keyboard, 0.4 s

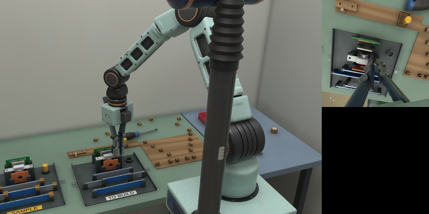R -129 723 1170, 0 100 0, 65 0 76, 7. Base. Camera 803, 1 43 90, 100 -3 0

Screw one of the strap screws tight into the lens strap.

> e29 x7
